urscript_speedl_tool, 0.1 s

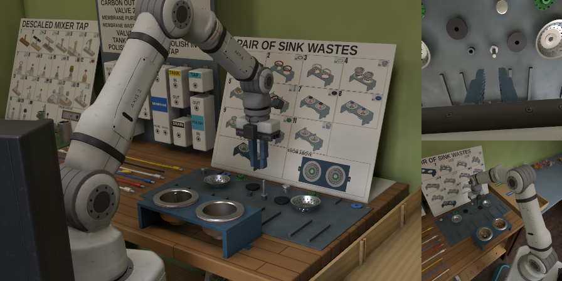R 102 509 1441, 0 100 0, 77 0 -63, 20. Camera 618, -1 29 96, 100 5 0

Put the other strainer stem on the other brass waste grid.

speedl(in_tool([0.030, 0.010, 0.063, 0.00, 0.00, 0.00]), a=5)
rq_move(209)
